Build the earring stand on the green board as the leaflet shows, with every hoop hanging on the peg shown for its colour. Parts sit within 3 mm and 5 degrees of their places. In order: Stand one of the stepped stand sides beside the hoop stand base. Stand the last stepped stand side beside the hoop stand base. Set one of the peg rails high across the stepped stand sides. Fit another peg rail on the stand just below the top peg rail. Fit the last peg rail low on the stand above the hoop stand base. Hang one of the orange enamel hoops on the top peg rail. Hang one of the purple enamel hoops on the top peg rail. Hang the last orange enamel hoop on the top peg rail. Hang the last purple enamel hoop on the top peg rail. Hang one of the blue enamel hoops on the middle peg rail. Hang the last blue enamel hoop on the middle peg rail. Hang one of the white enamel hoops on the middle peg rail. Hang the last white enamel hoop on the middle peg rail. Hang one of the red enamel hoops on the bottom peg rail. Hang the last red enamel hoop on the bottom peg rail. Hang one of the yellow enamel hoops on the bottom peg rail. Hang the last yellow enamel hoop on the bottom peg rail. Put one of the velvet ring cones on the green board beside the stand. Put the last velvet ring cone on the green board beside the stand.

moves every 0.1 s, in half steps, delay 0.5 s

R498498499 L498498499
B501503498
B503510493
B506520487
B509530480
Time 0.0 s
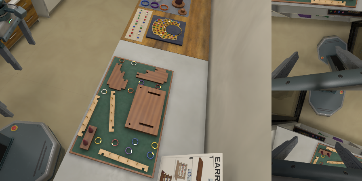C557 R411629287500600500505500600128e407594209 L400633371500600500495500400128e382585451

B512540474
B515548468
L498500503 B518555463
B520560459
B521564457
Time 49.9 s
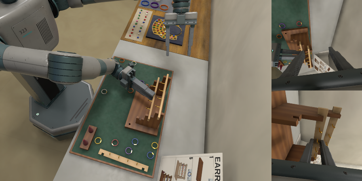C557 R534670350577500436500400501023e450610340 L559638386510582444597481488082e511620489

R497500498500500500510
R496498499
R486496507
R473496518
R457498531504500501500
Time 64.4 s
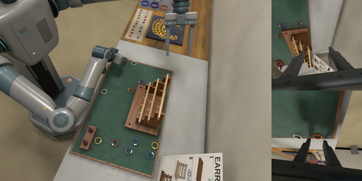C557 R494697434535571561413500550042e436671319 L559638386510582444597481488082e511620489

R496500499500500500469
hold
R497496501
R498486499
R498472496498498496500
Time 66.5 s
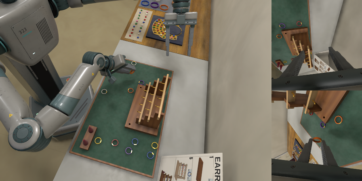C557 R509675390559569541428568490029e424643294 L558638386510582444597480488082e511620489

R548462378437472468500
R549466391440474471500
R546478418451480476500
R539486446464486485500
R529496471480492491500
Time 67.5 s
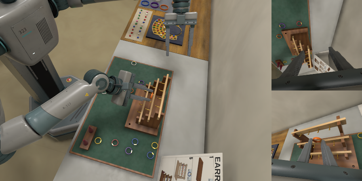C557 R529660345577561518476555420029e409625282 L558638386510582444597480488082e511620489

hold
hold
hold
R496498502
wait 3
R507498497
R516496494500498500500
R526498493
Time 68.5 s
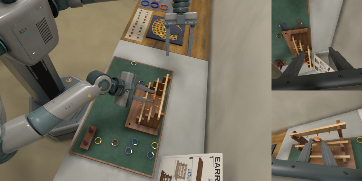C557 R531660345578560517477553418029e410625283 L558638386510582444597480488082e511620489

R529498493
R524502492
R519506493
R509510497
R504510498
R500508500
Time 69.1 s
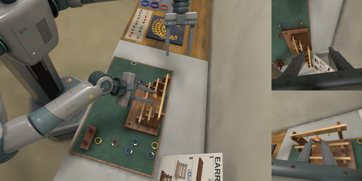C557 R534660344578560518478553418029e412625284 L558638386510582444597480488082e511620489

hold
hold
hold
hold
hold
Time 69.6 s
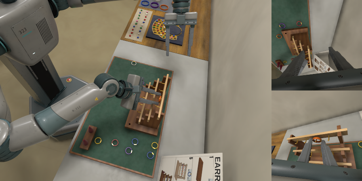C557 R537662343578560518478553418029e413626285 L558638386510582444597480488082e511620489

hold
hold
R496502502500500500510
R496502502500500500505
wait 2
R491492499
R483484496
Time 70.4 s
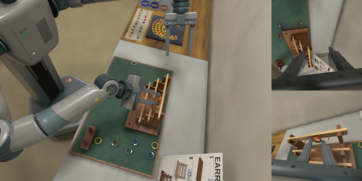C557 R537663343578560518478553418035e413627285 L558638386510582444597480488082e511620489

R470476494504502501500
R460472492512506503500
R448478484527512511507
R441492470544518520500e450500471
R437508458560526529500e446514469
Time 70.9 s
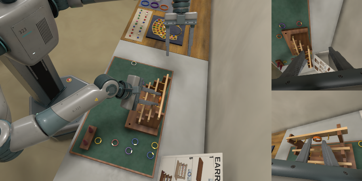C557 R537663343578560518478553418034e413627285 L558638386510582444597481488082e511620489

R435522446569532534500e439526466
R438532439572534539500e444534469 Le501498496
R438542434570536542500
R443546430569536544500
R446550430567538547500
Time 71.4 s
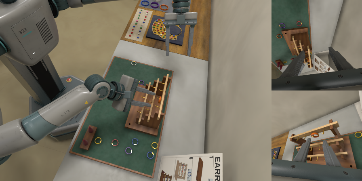C557 R528659340575562522468563429041e406626281 L558638386510582444597480488082e511620489

R450552428565538551500
R454554425562538551500
R458558423558538554500
R463560422556540557500e505522503
R469562424552540559500e525518510
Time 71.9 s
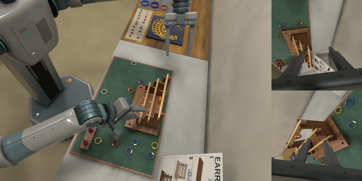C557 R516667326563568537436573476041e394631274 L558638386510582444597480488082e511620489

R478560425549538560500e541518518
R490554433541534554500e551518525
R501546445533528544500e563512528
R507534461522520532500e556510528
R508520477513512521500
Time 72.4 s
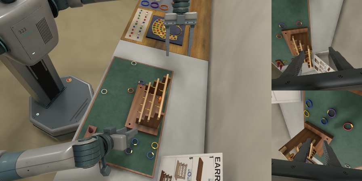C557 R508679310549571551413543524041e390638272 L558638386510582444597480488082e511620489

R507508490
hold
R500500500
hold
hold
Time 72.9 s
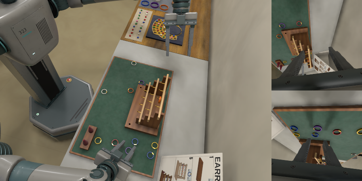C557 R507689298536570561413503548041e398641276 L558638386510582444597480488082e511620489

R499498502
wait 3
R499496502
hold
hold
R498508503500502500500
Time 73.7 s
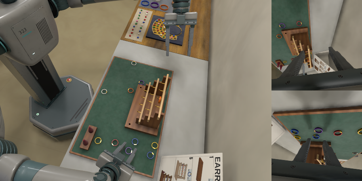C557 R508690297535571561413500550041e401641278 L558638386510582444597480488082e511620489

R498520503
R498532503
R498538503
R498540503
R498536503
R499524502
R499516502
hold
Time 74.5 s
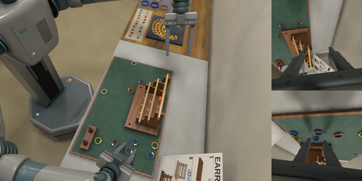C557 R508694297536571561414500550041e401643278 L558638386510582444597480488082e511620489

R497502501500500500460
R497498501500500500460
R497498501500500500470
hold
R499496502
